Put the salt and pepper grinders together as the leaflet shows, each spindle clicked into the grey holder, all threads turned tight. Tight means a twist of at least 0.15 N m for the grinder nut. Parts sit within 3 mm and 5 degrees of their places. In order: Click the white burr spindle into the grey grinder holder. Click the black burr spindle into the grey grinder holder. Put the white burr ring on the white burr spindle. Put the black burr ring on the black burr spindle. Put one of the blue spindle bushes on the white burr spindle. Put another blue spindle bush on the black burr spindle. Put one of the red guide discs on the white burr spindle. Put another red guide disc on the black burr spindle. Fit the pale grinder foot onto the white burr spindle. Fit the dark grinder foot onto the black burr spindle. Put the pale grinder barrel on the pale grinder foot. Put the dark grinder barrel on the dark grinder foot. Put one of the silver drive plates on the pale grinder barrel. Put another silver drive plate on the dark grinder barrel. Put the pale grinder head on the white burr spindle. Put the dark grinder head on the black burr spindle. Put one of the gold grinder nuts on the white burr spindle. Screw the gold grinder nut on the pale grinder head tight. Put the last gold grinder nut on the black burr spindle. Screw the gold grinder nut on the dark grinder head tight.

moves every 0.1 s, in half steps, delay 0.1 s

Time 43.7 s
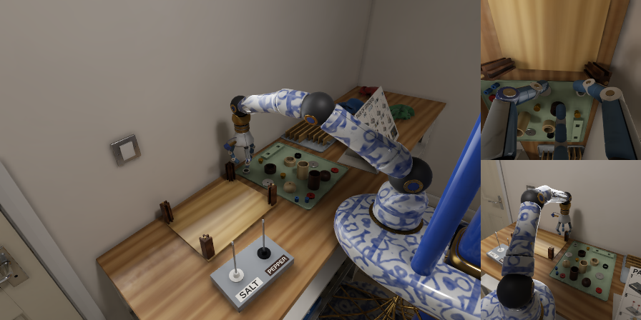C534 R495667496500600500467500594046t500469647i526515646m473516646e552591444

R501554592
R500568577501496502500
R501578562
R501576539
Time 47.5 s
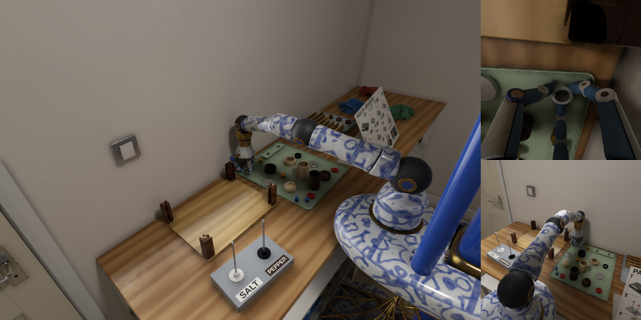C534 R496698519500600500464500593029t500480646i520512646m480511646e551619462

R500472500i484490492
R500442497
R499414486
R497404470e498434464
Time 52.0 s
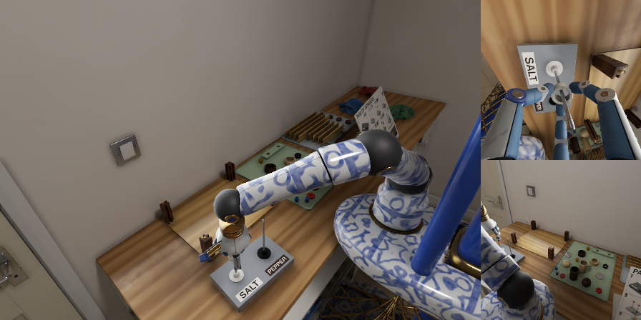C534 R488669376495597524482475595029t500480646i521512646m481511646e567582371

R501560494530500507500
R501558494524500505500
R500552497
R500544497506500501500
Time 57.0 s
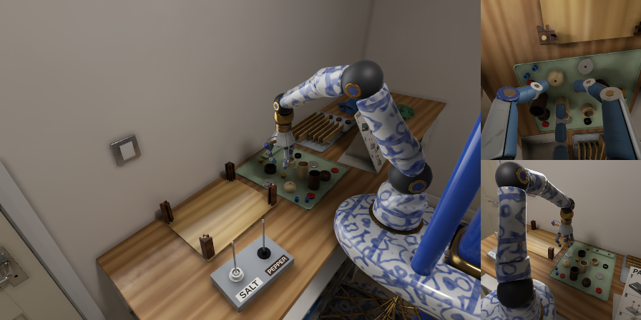C534 R535663484499600499481501598046t500469647i527516647m474515647e574563424

R543540595
R543540598
R543542598502500499500
R544540597
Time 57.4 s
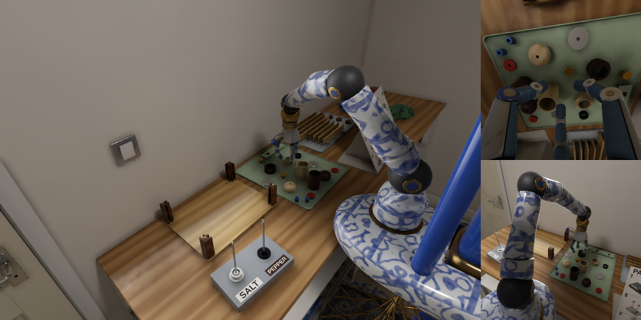C534 R544672504500600499481500598046t500469647i527516647m474515647e569570439

R543540595e492550573
R543542595e497554577
R542542596e504558579
R542542596501500502500e514560579
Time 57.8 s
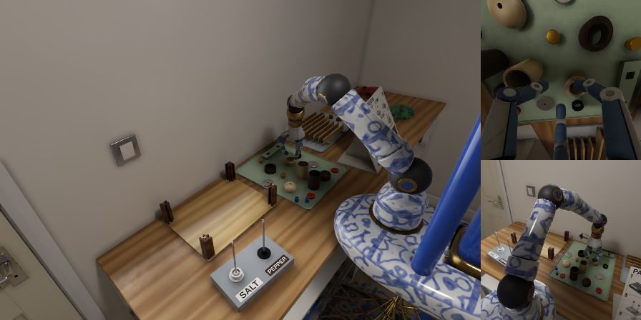C534 R553680524500600500481501598046t500469647i527516647m474515647e567580455

R541540592e519562576
R537536580e521558564
R528528561
R515514534
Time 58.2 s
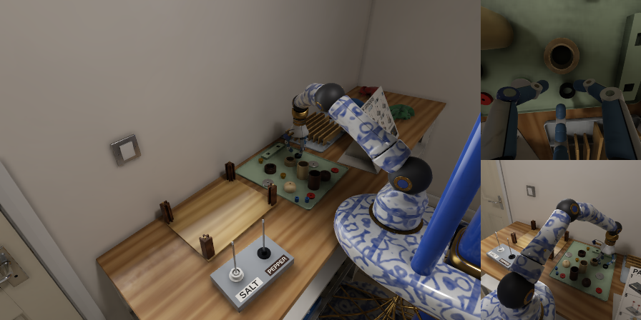C534 R561689544500600499481501598046t500469647i527516647m474515647e571594471

R504504512
hold
hold
hold
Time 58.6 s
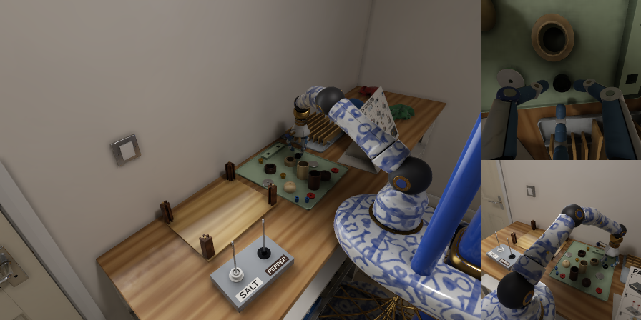C534 R563691548500600500481500598046t500469647i527516647m474515647e573597474

hold
hold
R497516500
R494534499
R496538501
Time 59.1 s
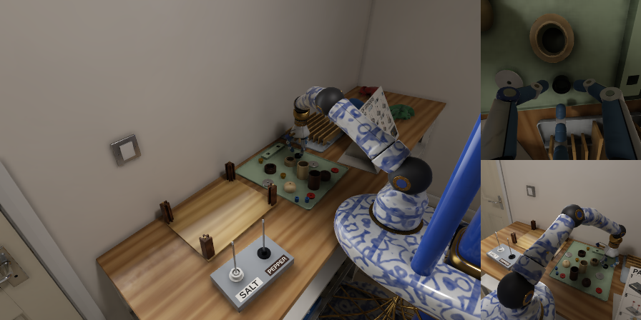C534 R563694548500600500481500598046t500469647i527516647m474515647e572599475

R498530501
R500516500500500500500
hold
hold
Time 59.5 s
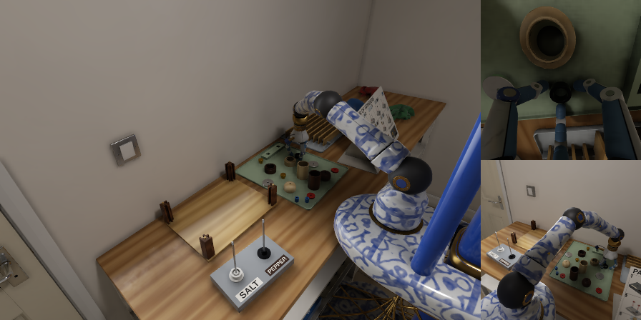C534 R562698548500600500481500598046t500469647i527516647m474515647e572601476

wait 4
Rt500505500i495497500m504497500
hold
Rt500505500m504498500
Rt500505500i495497500m505498500
Rt500505500i495497500m505498500
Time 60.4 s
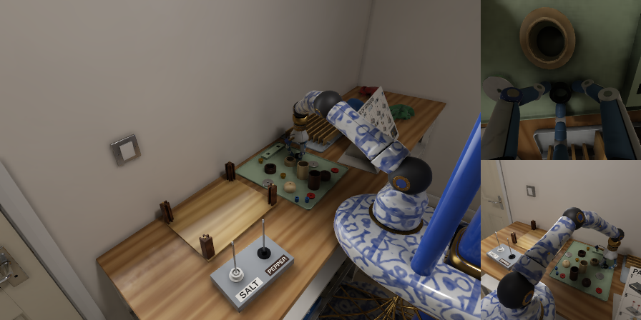C534 R562698548500600500481500598038t500474647i524514647m477513647e572601476

Rt500506500m505498500
Rt500501500i494496499m500499500
Ri494496499
Rt500504498i495497498m504497498
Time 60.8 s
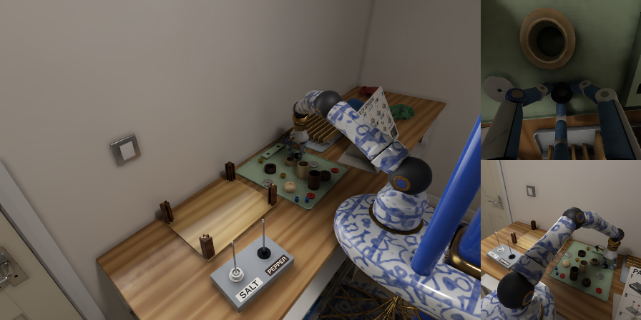C534 R562698548500600500481500598032t500477647i522513648m480512647e572601476

Rt500510496i490494495m512493495
Rt500515494i485491492m518490492
Rt500516494i483490491m518489491
Rt500511496i488493495m512492494
hold
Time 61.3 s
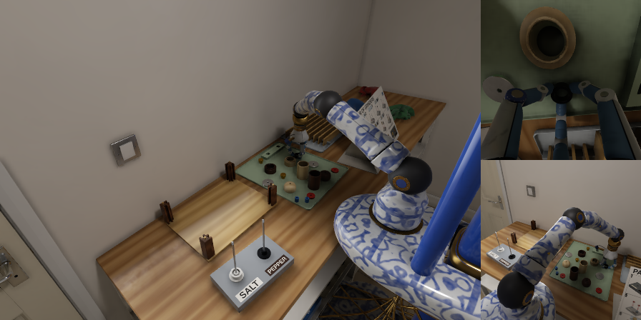C534 R562698548500600500481500598029t500479647i520512647m481512647e572601476

Rm512492494
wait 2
R499474498
R496446491
R487432462
R478438434i487492494m513491494
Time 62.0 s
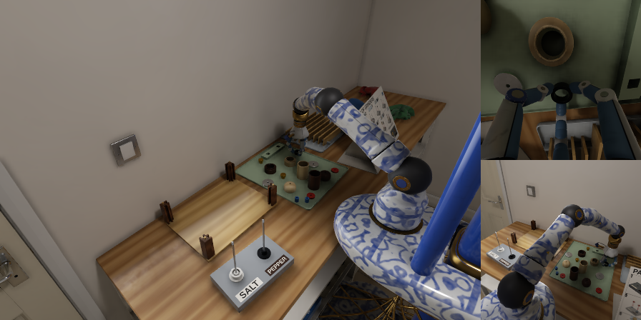C534 R562691547500600500481500598029t500479647i520512647m481512647e572598474

R468448414t500512495i485491493m515490493
R465456406t500514494i484490492m516489492e480436420
R464460402i483490492m517489491
R465462399
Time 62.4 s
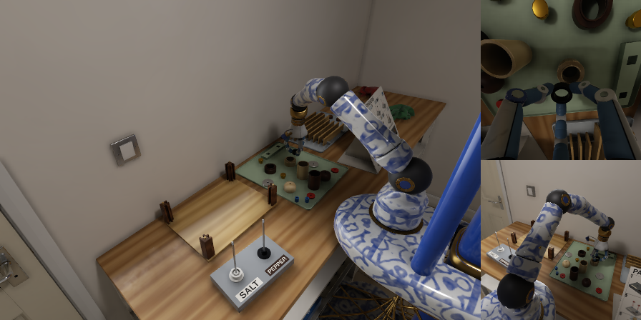C534 R555680526499600501481499598029t500479647i520512647m481511647e568580456

R466464401
R466464401
R464462402
R464462402
